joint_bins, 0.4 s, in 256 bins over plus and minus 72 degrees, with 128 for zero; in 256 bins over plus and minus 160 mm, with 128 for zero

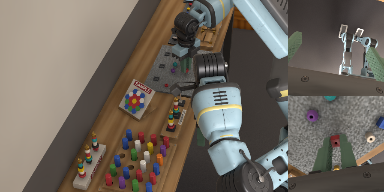R joints 126 44 -102 97 -87 81 -97, 542 -238 859, 0 0 -100, -51 -86 -1, 14. L joints 149 65 -81 124 -59 111 -114, 355 293 1093, 0 0 -100, 0 -100 0, 110. Torso joints 360. Base. Camera 187 1230 2040, 26 -71 -66, -95 -30 -5

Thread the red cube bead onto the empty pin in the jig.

138 116 132 128 138 137 120 22 128 128 128 128 128 128 128 255 128 128 128 128
